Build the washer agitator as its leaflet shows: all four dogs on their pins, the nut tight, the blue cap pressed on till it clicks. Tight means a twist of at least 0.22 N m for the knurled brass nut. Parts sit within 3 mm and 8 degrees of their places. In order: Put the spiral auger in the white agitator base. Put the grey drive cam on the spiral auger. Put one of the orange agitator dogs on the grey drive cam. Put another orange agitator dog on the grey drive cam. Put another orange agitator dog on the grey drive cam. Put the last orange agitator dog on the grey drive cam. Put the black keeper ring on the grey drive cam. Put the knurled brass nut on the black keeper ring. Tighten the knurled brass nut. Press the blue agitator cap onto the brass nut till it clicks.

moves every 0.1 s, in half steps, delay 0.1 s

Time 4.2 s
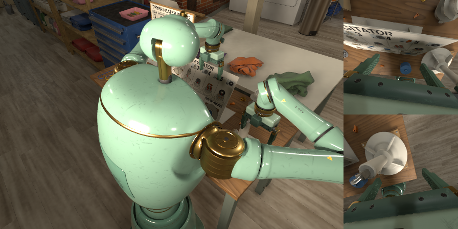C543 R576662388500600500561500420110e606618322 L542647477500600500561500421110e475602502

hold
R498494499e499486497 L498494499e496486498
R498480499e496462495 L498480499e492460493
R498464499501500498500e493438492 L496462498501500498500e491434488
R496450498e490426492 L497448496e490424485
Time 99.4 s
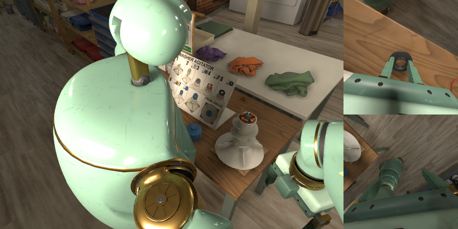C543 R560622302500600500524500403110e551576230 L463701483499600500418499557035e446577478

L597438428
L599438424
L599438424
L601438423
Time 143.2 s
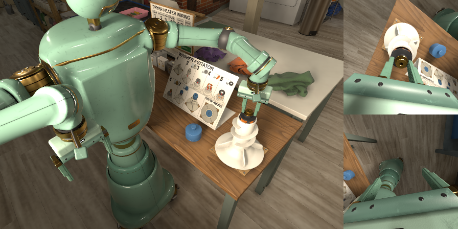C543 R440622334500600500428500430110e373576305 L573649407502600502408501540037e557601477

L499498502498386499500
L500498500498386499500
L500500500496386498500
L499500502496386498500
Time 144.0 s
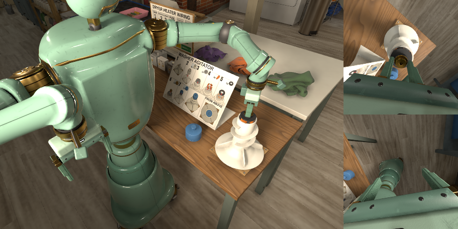C543 R439622334500600500428500430110e373576305 L572649408503600501469502405037e557594478

L500500500498448499500
L499502502500510500500
L499502502502562501500
L500502500502596501500
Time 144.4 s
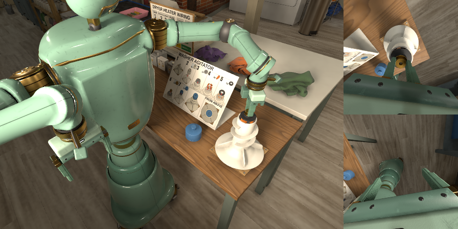C543 R439622334500600500428500430110e373576305 L572649407503600502492502400027e557593478

L502502501504610502500
L502502501504614502500
L502502501504614500500
L502502501503614499500
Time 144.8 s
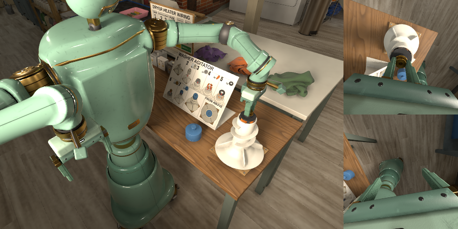C543 R439622334500600500428500430110e373576305 L572649407502600501424502435027e557596478

L502502501503612499500
L500502500504612500500e497522496
L501502498504614500500
L501502498503614499500
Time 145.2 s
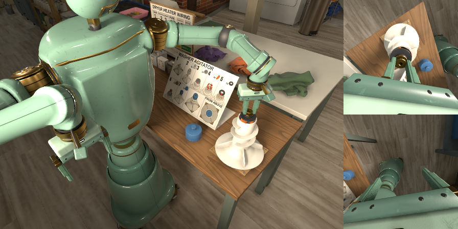C543 R439622334500600500428500430110e373576305 L572649407502600501400501509027e557599477

L501502498503614499500
L501502498503614499500
L501500498502614501500
L501500498502612501500
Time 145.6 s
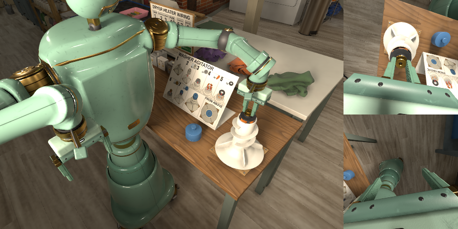C543 R439622334500600500428500430110e373576305 L572649407502600502438500579027e556602476

L499500497502612501500
L499500497502614501500
L498500499502614501500
L498500499502614501500e494528494
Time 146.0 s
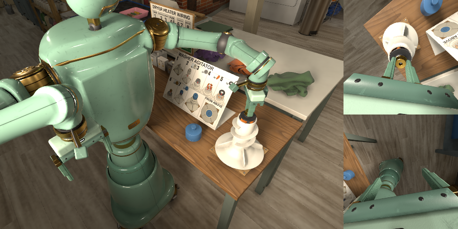C543 R440622334500600500428500430110e373576305 L572649407502600502514498599026e556606476

L498500499504614502500
L498500499504614502500
L498500499503614499500
L498500499503614499500
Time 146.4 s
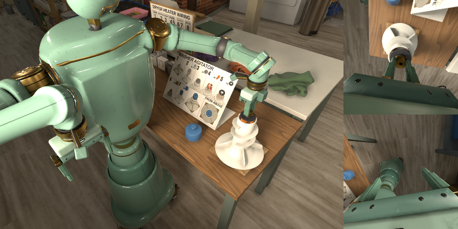C543 R440622334500600500428500430110e373576305 L572649408502600501581498558025e555611475

L498500499504614500500
L498500499504612500500e490530485
L498500499502612501500
L498500499502606501500
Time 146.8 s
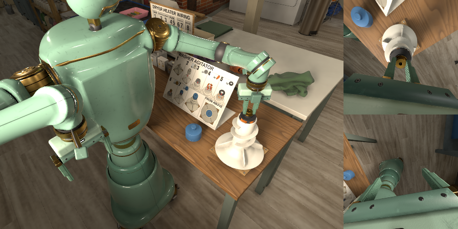C543 R440622334500600500428500430110e373576305 L572649408503600502598498482025e553616473

L497500501502568501500
L497500501502528501500
hold
hold
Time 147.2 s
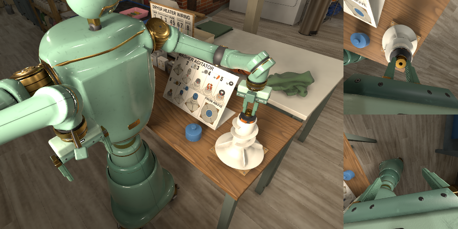C543 R440622334500600500428500430110e373576305 L572649408503600501583498444025e552619472

L497500501500484500514
L497500501500464500511
L497500501498430499500
L500498500498402499500e507480508
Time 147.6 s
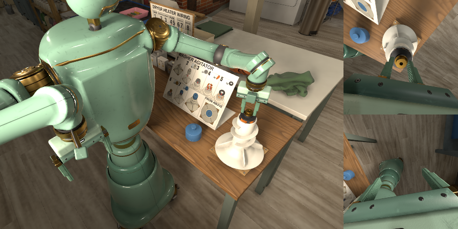C543 R439622334500600500428500430110e373576305 L572649408503600502592498460036e552618472

L500498500496388500500
L498498499496384500500
L500498500496384498500
L500498500498386499500
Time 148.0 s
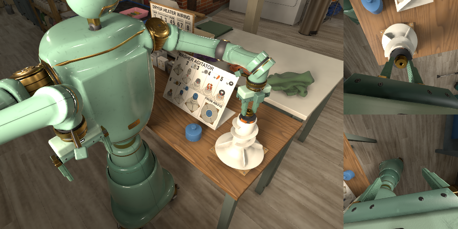C543 R440622334500600500428500430110e373576305 L572649407503600501592497539036e554613474

L500500500498386499500
L501498498496386498500e504484505
L500498500496384498500
L500500500496386498500
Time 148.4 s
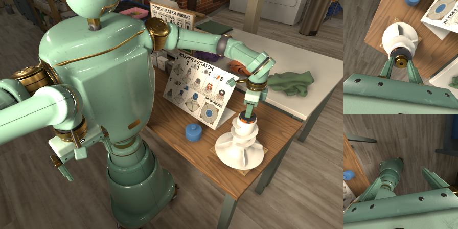C543 R440623334500600500428500430110e373576305 L572649407503600502534498594036e555608475

L500498500496386498500
L500498500496384500500
L500498500496384500500
L502500501498384499500
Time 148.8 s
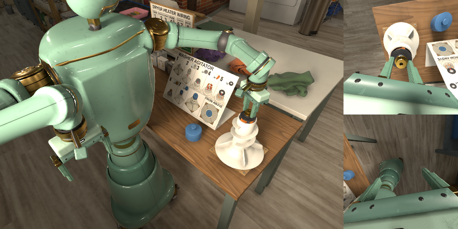C543 R440622334500600500428500430110e373576305 L572649407503600501453500588036e556604476

L501500503498386499500
L499498502498386499500
L499498502496386498500
L500500500496384498500
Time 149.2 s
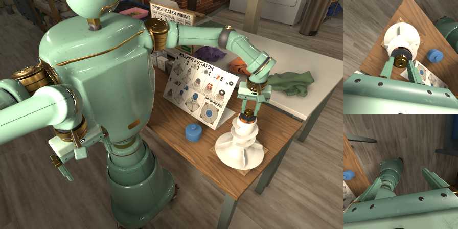C543 R440622334500600500428500430110e373576305 L573649407503600502403502524037e557600477

L499500502496386498500
L499500502496386500500
L499500502496384500500
L500500500498386499500
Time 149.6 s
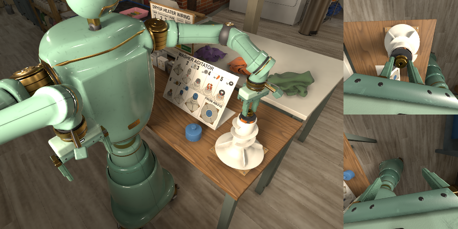C543 R439622334500600500428500430110e373576305 L573649407503600501417503444036e557597478

L499498502498386499500
L499498502496384498500
L499498502496384498500
L499498502496396498482
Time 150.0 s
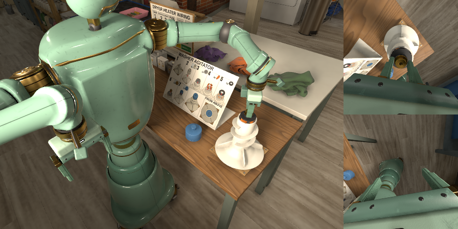C543 R440622334500600500428500430110e373576305 L572649407503600502486502401036e557594478

L500500500498448499500
L499502502500508500500
L501502503502564501500
L501502503504598502500
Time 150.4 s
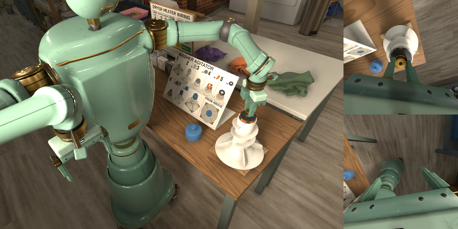C543 R439622334500600500428500430110e373576305 L572649407503600501509501400027e557592478

L502502501504612502500
L502502501504614502500
L502502501504614500500
L502502501504614500500
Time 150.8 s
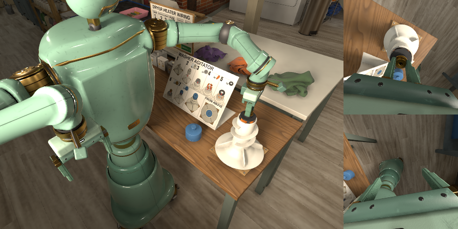C543 R439622334500600500428500430110e373576305 L573649407502600501436502424027e557595478

L500502500504616500500
L500500500504614500500e497522496
L502500501504614500500
L502500501503614499500
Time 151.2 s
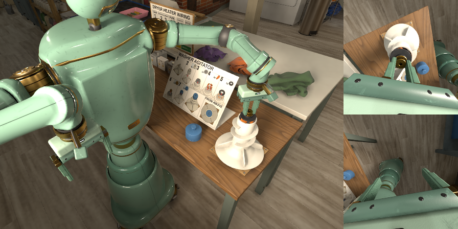C543 R440622334500600500428500430110e373576305 L572649407502600501400502496026e557598477

L500500500503614499500
L500500500503614499500
L500500500503612499500
L501500498504612500500
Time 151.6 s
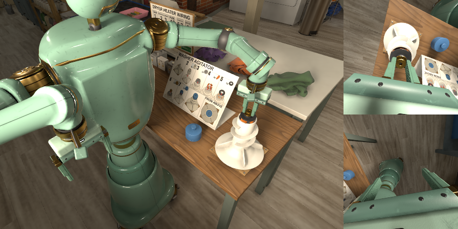C543 R440622334500600500428500430110e373576305 L572649407502600501430501571026e556602477

L501500498504614500500
L501500498504614502500
L501500498504614502500
L500500500504614502500
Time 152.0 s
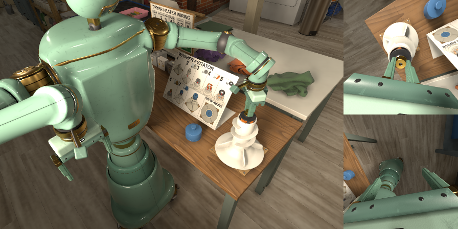C543 R439622334500600500428500430110e373576305 L572649407502600501504498600026e556605476

L501500498502614501500e495526493
L499500497503612499500
L499500497503612499500
L498500499504614500500
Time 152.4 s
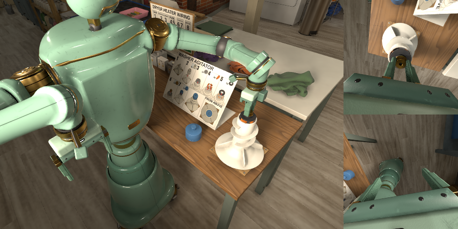C543 R440622334500600500428500430110e373576305 L572649408502600501575498566026e555610475

L498500499504616500500
L498500499503614499500e491530488
L498500499502614501500
L498500499502606501500
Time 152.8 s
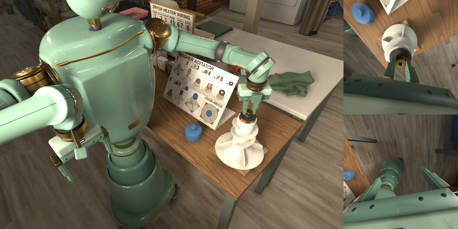C543 R440622334500600500428500430110e373576305 L572649408502600501599498489026e553615474

L498500499502568501500
L498500499500528500500
hold
L498500499500500500500
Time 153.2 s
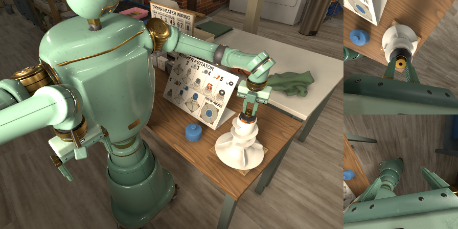C543 R440622334500600500428500430110e373576305 L572649408502600501586498450026e552618472

L498500499500496500515
L498500499500484500511
L498500499500464500500
L497498501498430499500e504486505
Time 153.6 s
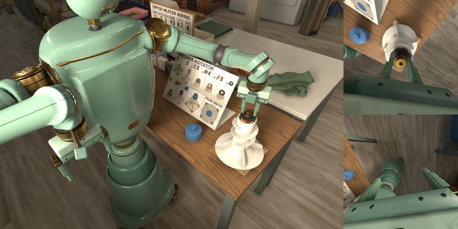C543 R439623334500600500428500430110e373576305 L572650407502600502590499457037e552618472

L499498502496402498500
L498498499496388498500
L500498500498386499500
L500498500498386499500
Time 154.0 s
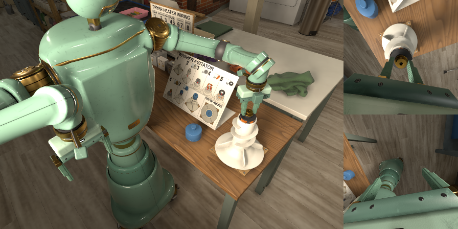C543 R440622334500600500428500430110e373576305 L572649407503600502597497525037e554614474

L500500500496384498500e505482507
L500500500496386498500
L498500499496384498500
L500498500496384498500
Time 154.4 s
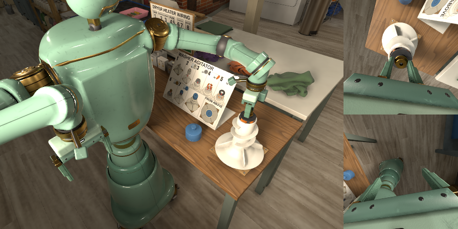C543 R440622334500600500428500430110e373576305 L572650407503600502547497588037e555609475

L500498500496386500500
L500498500496386500500
L502498501498384499500
L500498500498384499500
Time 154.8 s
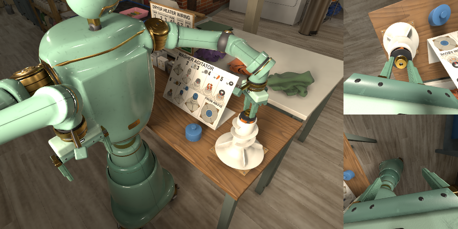C543 R440622334500600500428500430110e373576305 L572650407503600501466500594037e556604476

L500498500496384498500
L500500500496386498500
L501500503498386499500
L501500503498384499500
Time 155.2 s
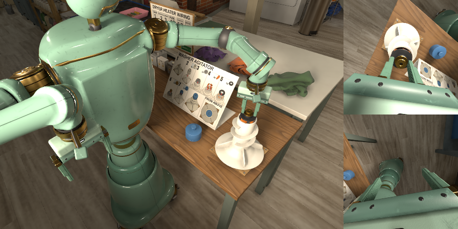C543 R439622334500600500428500430110e373576305 L573649407503600502407502537037e557600477

L499498502496386498500
L502498501496386498500
L501500503496384498500
L499500502496384498500
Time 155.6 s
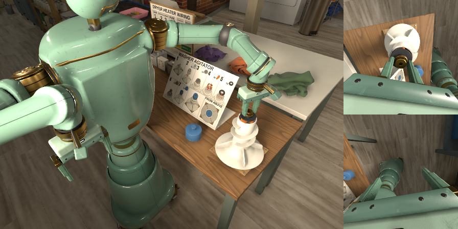C543 R440622334500600500428500430110e373576305 L573649407503600502410503456037e557597477

L499498502496386498500
L499498502496386500500
L499498502496386500500
L499500502498386499500
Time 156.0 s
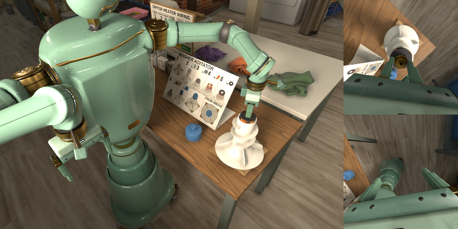C543 R440622334500600500428500430110e373576305 L572650408502600501472502404037e557594478

L500500500498396499482
L500500500498446499500
L501502503500508500500
L501502503502564501500
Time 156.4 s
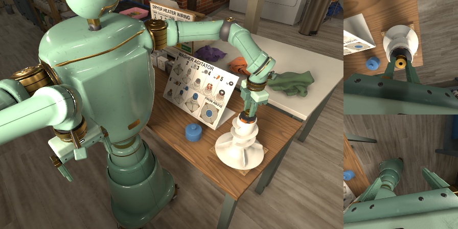C543 R439623333500600500428500430110e373576305 L572649407502600502526501403027e558592478

L501502503502598501500
L502502501504612502500
L502502501504616500500
L502502501504616500500
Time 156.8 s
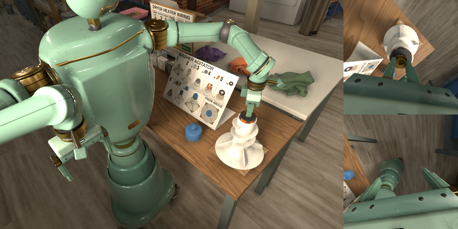C543 R439622334500600500428500430110e373576305 L572649407502600501459502409027e557594478

L502502501504614500500
L502502501504614500500e498522495
L503502499503616499500
L501502498503614499500
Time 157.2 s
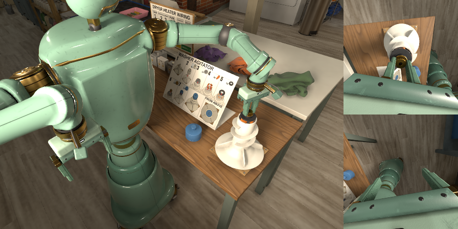C543 R439623334500600500428500430110e373576305 L572650407502600501405502469027e557597478

L501502498503614499500
L501502498503616499500
L501500498503616499500
L501500498503616499500
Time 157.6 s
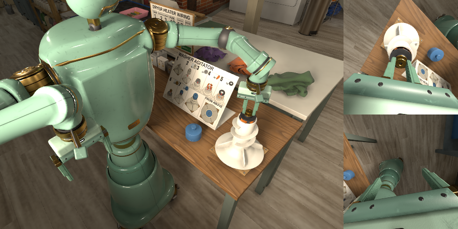C543 R439622334500600500428500430110e373576305 L572650407502600501412501548027e557601477

L499500497502616501500
L499500497502614501500
L499500497502614501500
L499500497504614502500
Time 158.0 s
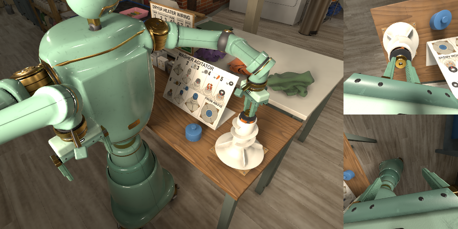C543 R440622334500600500428500430110e373576305 L572650407502600501476499597027e556604477

L498500499504616500500
L498500499502616501500
L498500499502616501500e493528492
L498500499504614502500
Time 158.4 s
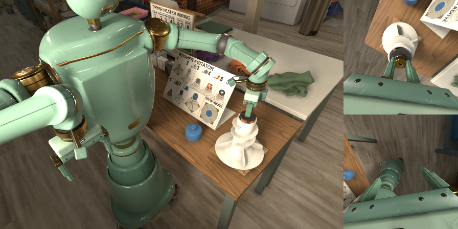C543 R440622334500600500428500430110e373576305 L572650407502600501555498584027e555607476

L498500499504614500500
L498500499503614499500
L497500501503614499500
L497500501502614501500e490530490
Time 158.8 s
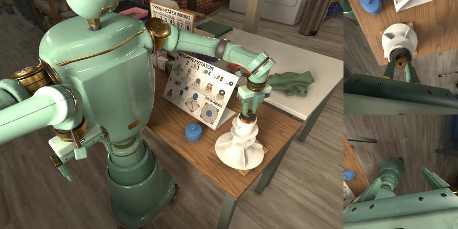C543 R440622334500600500428500430110e373576305 L572650407502600501599497516027e554612475

L497500501504606502500
L497500501502570501500
hold
L498500499500506500500
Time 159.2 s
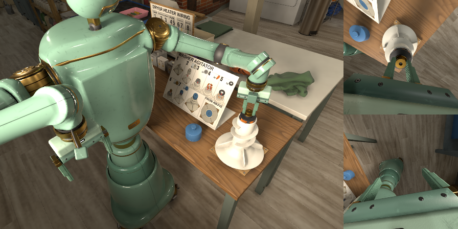C543 R440622334500600500428500430110e373576305 L572650408502600501590499457027e552617473

hold
hold
L497500501498482499514
L497500501498462499510
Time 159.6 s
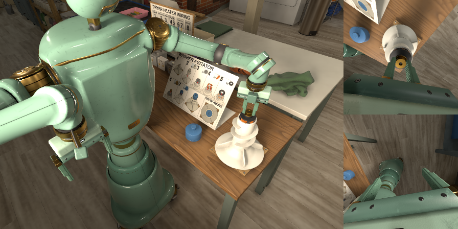C543 R440622334500600500428500430110e373576305 L572650408502600502590499457027e552617473

L498500499498430499500
L498498499498402499500
L500498500498388499500
L500498500496384498500e506480510
